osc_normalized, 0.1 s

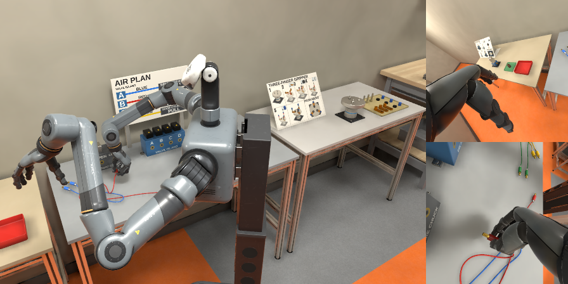R 540 -264 83, 47 10 -88, -86 -18 -48, 8, tips 17 34 124, 24 58 125, 6 58 124, -14 42 56. L 516 277 443, 0 0 -100, -100 0 0, 96, tips 17 13 122, 29 -106 123, 6 -107 125, -18 -107 121. Base. Camera -78 1034 1075, 10 -85 -52, -99 -11 0

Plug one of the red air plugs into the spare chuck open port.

[0.080, -0.021, -0.018, 0.014, -0.042, 0.127, 1.00, 0.000, 0.000, 0.000, 0.000, 0.000, 0.000, 0.000, 0.000, 0.000, 0.000, 0.000, 0.000, 0.000, 0.000, 0.000, 0.000, 0.000, 0.000, -1.00, 0.000, 0.000, 0.000, 0.000, 0.000, 0.000, 0.000, 0.000, 0.000, 0.000, 0.000, 0.000, 0.000, 0.000, 0.000]
